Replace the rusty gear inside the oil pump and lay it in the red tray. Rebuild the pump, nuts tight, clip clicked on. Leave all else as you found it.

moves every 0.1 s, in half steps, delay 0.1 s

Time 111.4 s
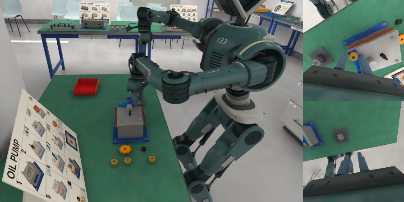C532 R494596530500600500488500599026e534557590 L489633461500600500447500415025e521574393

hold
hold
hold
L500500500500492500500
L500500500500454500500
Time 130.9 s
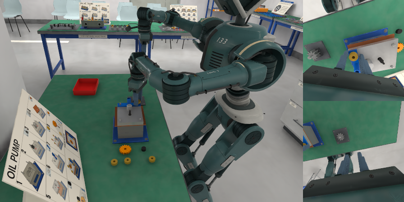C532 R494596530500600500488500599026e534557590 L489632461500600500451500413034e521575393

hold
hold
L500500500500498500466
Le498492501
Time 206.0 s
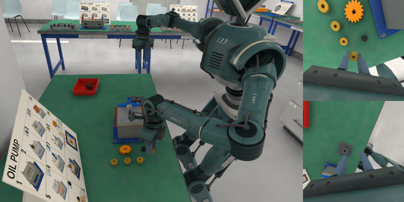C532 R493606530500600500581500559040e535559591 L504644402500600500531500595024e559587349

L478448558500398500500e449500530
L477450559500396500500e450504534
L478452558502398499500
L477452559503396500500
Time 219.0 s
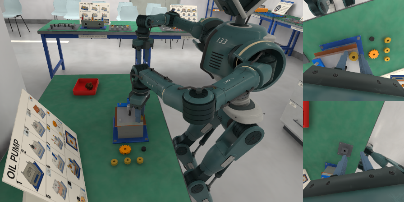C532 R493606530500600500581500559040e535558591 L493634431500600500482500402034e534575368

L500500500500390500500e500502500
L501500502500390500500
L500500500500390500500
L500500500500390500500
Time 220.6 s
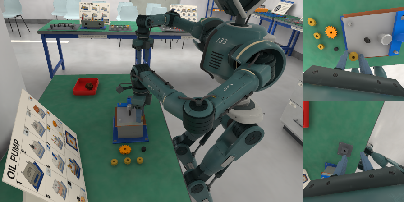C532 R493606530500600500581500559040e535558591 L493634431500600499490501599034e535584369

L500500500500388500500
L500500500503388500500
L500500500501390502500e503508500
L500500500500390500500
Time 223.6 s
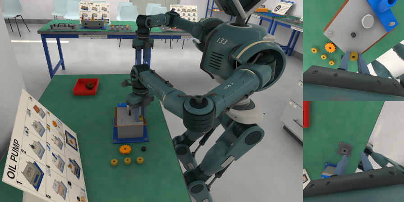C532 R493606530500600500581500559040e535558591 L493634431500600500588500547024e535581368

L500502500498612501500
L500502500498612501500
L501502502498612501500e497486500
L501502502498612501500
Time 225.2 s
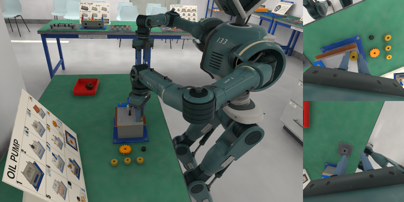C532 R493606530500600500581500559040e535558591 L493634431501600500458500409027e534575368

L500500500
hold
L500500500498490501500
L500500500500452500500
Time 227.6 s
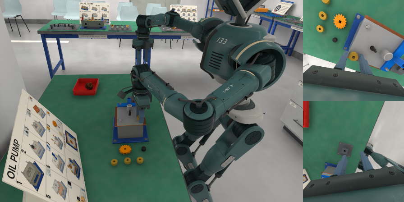C532 R493606530500600500581500559040e535558591 L493634431500600500450500587034e536586370

L500502500502388499500
L500500500502388499500
L500500500500398500500
L500500500500436500500
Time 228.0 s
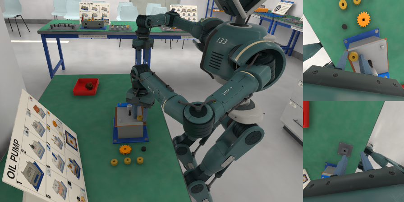C532 R493606530500600500581500559040e535558591 L493635431500600500402500517034e536589370

L500500500500478500500
hold
hold
L500500500500500500466
hold
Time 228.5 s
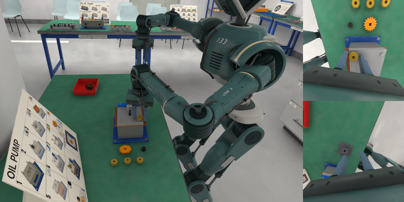C532 R493606530500600500581500559040e535558591 L493635431500600500401500513034e536589371

hold
hold
L500500500500508500500
L500500500500546500500
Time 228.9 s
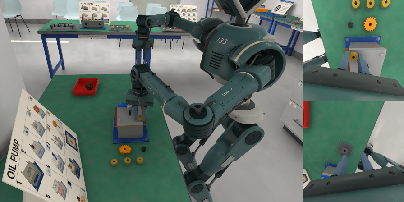C532 R493606530500600500581500559040e535558591 L493635431500600500401500515025e536589371

L500500500500586500500e498482494
L500500500500604500500
L500500500498608501500
L500500500498610501500
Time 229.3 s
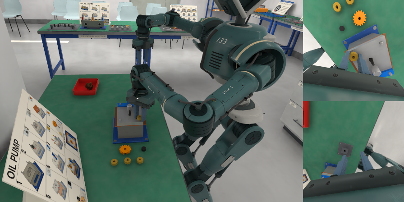C532 R493606530500600500581500559040e535558591 L493635431500600500428500569025e536586370

L500500500500610500500
L500500500500610500500
L500500500498610501500e496480495
L500500500498610501500
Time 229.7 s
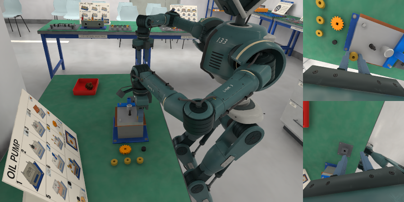C532 R493606530500600500581500559040e535558591 L493635431500600500501500600025e535583369

L500500500498610501500
L500500500498608501500
L500500500498610501500
L500500500498610501500
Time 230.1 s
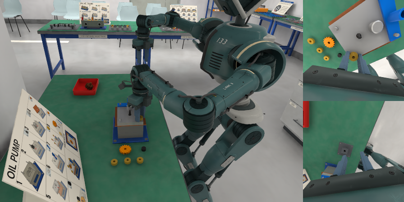C532 R493606530500600500581500559040e535558591 L493635431500600500574499567025e535581368

L500500500498608501500e496484501
L500500500498610501500
L500500500498608501500
L500500500498610501500
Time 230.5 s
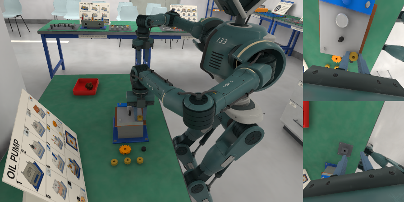C532 R493606530500600500581500559040e535558591 L493635431501600500600499492025e534579368

L500500500500610503500
L500500500500608503500e497486500
L500500500500608503500
L500500500500610503500
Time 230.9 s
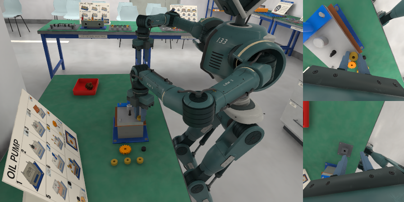C532 R493606530500600500581500559040e535558591 L493635431501600500563499422025e534576368

L500500500500610500500
L500500500500612500500
L500500500500610500500
L500500500500612500500e499486498
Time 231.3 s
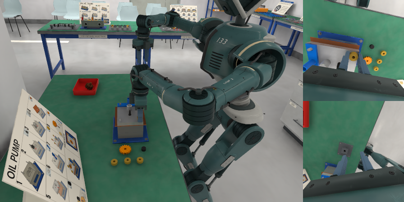C532 R493606530500600500581500559040e535558591 L493635431500600500477500403025e534575368

L500500500500604500500
L500500500500566500500
hold
hold
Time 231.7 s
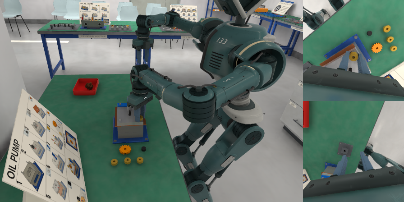C532 R493606530500600500581500559040e535558591 L493635431500600500434500425025e533574368

hold
L500500500500502500515
hold
hold
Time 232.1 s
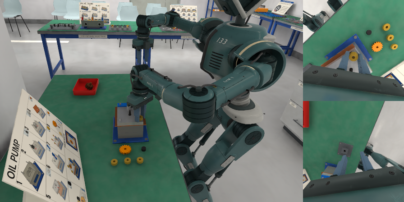C532 R493606530500600500581500559040e535558591 L493635431500600500433500425035e533574368

hold
L500492500
L500478500
L500458500500496500500
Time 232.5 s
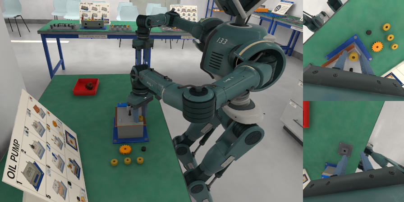C532 R493606530500600500581500559040e535558591 L493634431501600500433500426040e533573368

L500438497500492500500
L498438491500478500500
L494458481500454500500
L491488471500428500500
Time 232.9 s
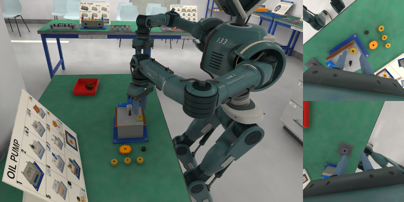C532 R493606530500600500581500559040e535558591 L493622430500600500443500418040e534568366

L490514461500408500500e516500481
L489532457502394499500
L488538455502390499500
L488540455500388500500
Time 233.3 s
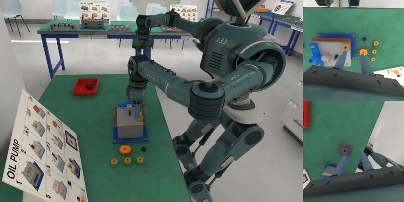C532 R493606530500600500581500559040e535558591 L490625422500600500511500401040e538570362

L487542454500388500500
L488540455500390500500e518516484
L488542452500388500500e518512484
L489540454500388500500
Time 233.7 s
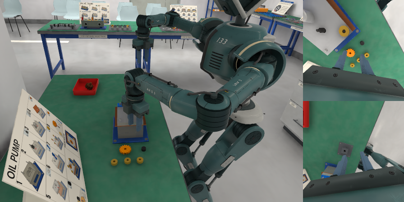C532 R493606530500600500581500559040e535558591 L487635410500600500587500451040e542574359

L489540454500388500500
L488540455500388500500
L488542455500388500500
L488540455500392500500e509512495
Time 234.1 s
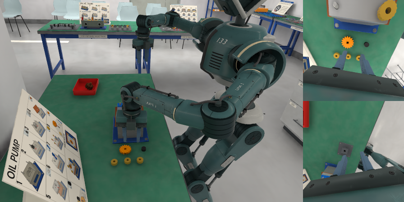C532 R493606530500600500581500559040e535558591 L485643402500600500597500523040e545579357

L489536459500398500500
L491528465500416500500
L493522477501442502500
L497512487501468502500
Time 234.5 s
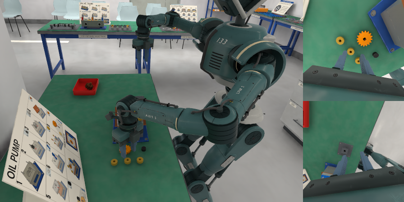C532 R493606530500600500581500559040e535558591 L483650393500600500561500579040e547582356

L499504496500488500500
hold
hold
hold
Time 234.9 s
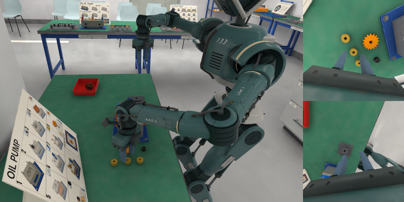C532 R493606530500600500581500559040e535558591 L482651392500600500553500585040e547582356

L500514500
L500528500
L501534502
L501530502
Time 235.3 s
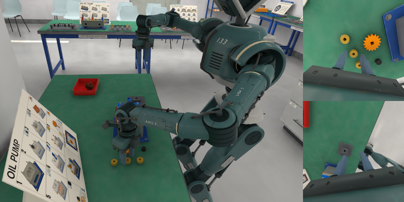C532 R493606530500600500581500559040e535558591 L482656393500600500554500584040e547584357

L500518500
hold
hold
hold
L500500500500500500460
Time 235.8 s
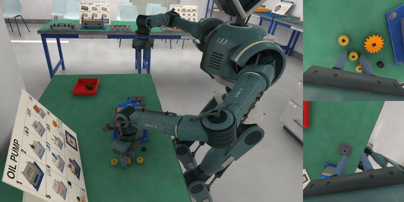C532 R493606530500600500581500559040e535558591 L482658393500600500554500584040e547585357

hold
hold
hold
hold
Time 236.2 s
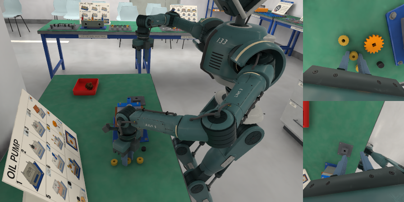C532 R493606530500600500581500559040e535558591 L482658393500600500554500584024e547585357

hold
L500492500
L500480500500498500500
L496460511500488500500
L493438532500472500500
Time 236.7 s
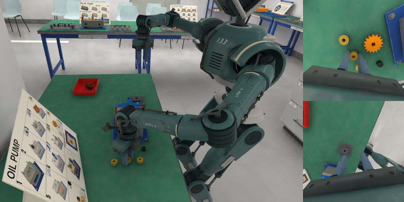C532 R493606530500600500581500559040e535558591 L482656393500600500552500585024e547584357

L489430554500452500500
L484434574500432500500e464480528
L482438587502422499500e453478540
L480438588502418499500
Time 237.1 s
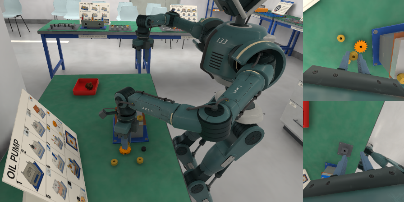C532 R493606530500600500581500559040e535558591 L479639408500600500507500600024e539579363

L480440588502418499500
L480440588501418502500
L480440588501416502500
L480440588500416500500
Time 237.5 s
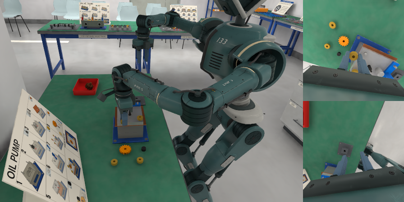C532 R493606530500600500581500559040e535558591 L476628425500600500454500589024e529576375

L480442588500418500500e457472573
L480440588501418502500e461470575
L482446587501418502500e467474578
L482460587503418500500e473476579
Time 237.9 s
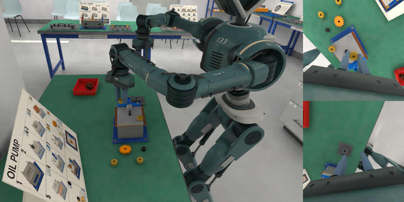C532 R493606530500600500581500559040e535558591 L472615444500600500411500546024e521570391

L483486575501430502500
L489522552501450502500
L492554531501470502500
L496576511500488500500
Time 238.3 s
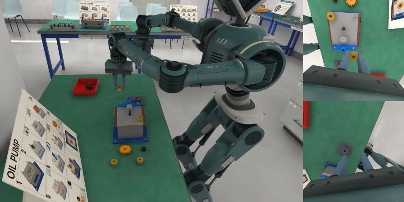C532 R493606530500600500581500559040e535558591 L469617459500600500400500500024e519571403

L500576503500496500500
L500556500
L500530500
hold
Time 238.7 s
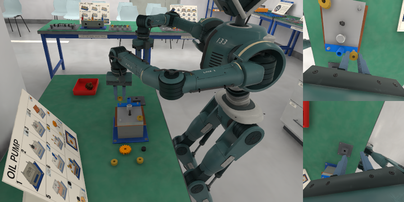C532 R493606530500600500581500559040e535558591 L469629459500600500400500498024e519578403

hold
hold
L500500497
L500504497
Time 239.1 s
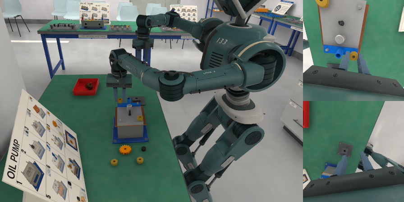C532 R493606530500600500581500559040e535558591 L469629459500600500400500498024e519578403

L502512499
L500518500
L500512500
hold
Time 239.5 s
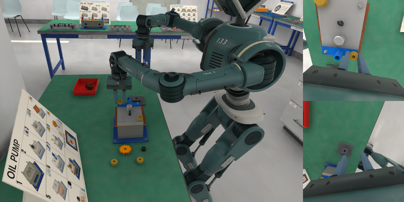C532 R493606530500600500581500559040e535558591 L469632459500600500400500498024e520579403

hold
hold
L500504500500508500500
L500504500500546500500
L500504500500588500500e497490500
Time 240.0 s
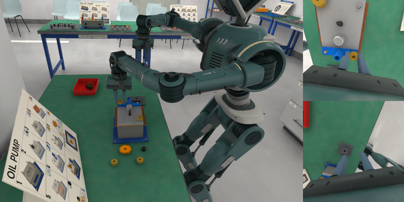C532 R493606530500600500581500559040e535558591 L469632459500600500402500522024e520579403

L500504500498608501500
L500504500498610501500
L499504498497610500500
L500504500497612500500e500488497
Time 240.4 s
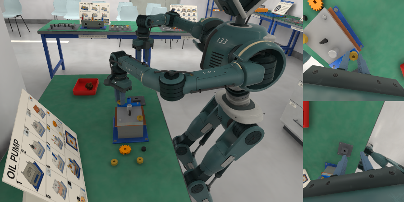C532 R493606530500600500581500559040e535558591 L469632459500600500449500586024e519577403

L500504500500612500500
L500504500499614498500
L500504500497614500500
L500504500498612501500
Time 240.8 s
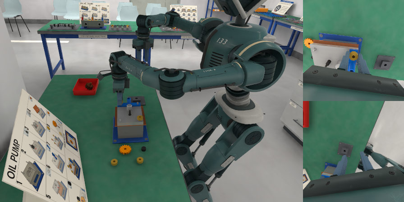C532 R493606530500600500581500559040e535558591 L469632459500600500530500595024e519576403

L500504500498612501500e499490498
L500504500497612500500
L500504500497614500500
L500504500498612501500
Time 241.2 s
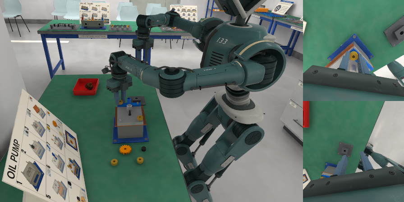C532 R493606530500600500581500559040e535558591 L469632459500600500586500551024e519575402

L500504500498612501500
L500504500498612501500e497492503
L500504500498614501500
L500504500498612501500
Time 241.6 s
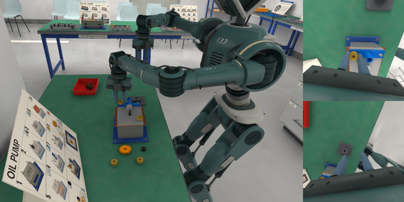C532 R493606530500600500581500559040e535558591 L469632459500600501595500470024e519573402

L500504500498610501500
L501504502498612501500e500494500
L501504502498612501500
L501504502498612501500
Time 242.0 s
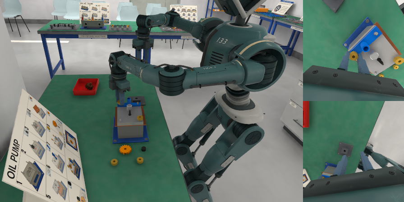C532 R493606530500600500581500559040e535558591 L468632459500600500543500410024e519573403

L501504502498614501500
L500504500498604501500
L500504500500566500500e500492497
hold
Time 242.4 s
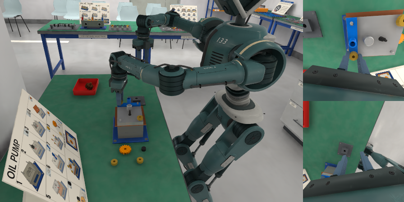C532 R493606530500600500581500559040e535558591 L468632459500600500475500403024e519572402

hold
hold
L502504499500500500510
hold
hold
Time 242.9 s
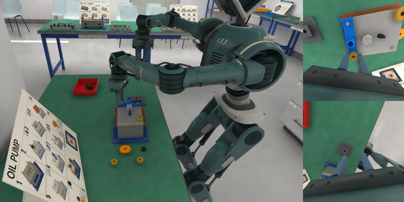C532 R493606530500600500581500559040e535558591 L469632459500600500473500404028e519572402

hold
L500498503500492500500
L498500501500454500500
L500500500500412500500
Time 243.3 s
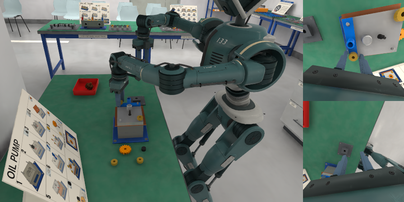C532 R493606530500600500581500559040e535558591 L469633459500600500487500401034e519572402

L500500500502394499500
L500498500502388499500
L500500500500388500500e502498499
L500500500500388500500
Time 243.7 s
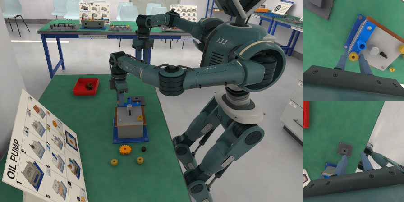C532 R493606530500600500581500559040e535558591 L469632459500600500555500417034e519573402

L500500500500388500500
L500500500502390499500
L500500500502390499500
L500500500500388500500e502500499
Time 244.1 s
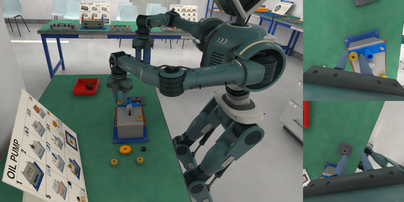C532 R493606530500600500581500559040e535558591 L469632459500600500600500495034e519575403

L500500500500388500500
L500500500500388500500
L500500500500388500500
L500500500501390502500e500500497
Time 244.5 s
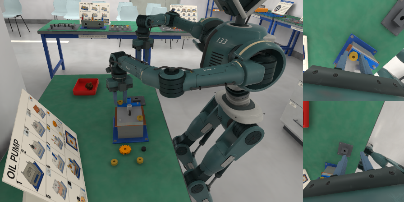C532 R493606530500600500581500559040e535558591 L469632459500600500578500563034e519575403

L500500500503390500500
L500500500502390499500
L500500500502388499500
L500500500500388500500e500504503
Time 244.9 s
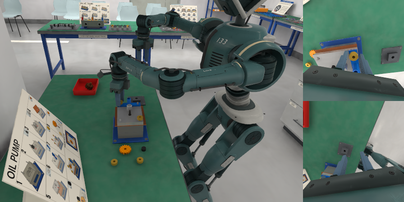C532 R493606530500600500581500559040e535558591 L469632459500600500495500600034e519577403

L500500500500390500500
L500500500501390502500
L500500500503390500500e500502497
L500500500502388499500
